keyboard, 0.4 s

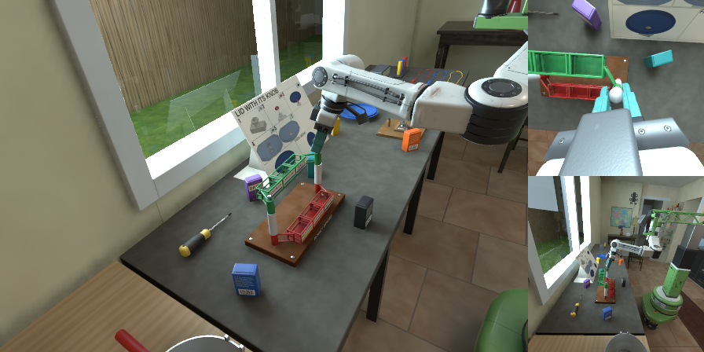R 115 433 805, -28 95 11, 35 -1 93, 24. Base. Camera 622, -5 54 84, 100 10 0

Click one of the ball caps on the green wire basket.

> x23
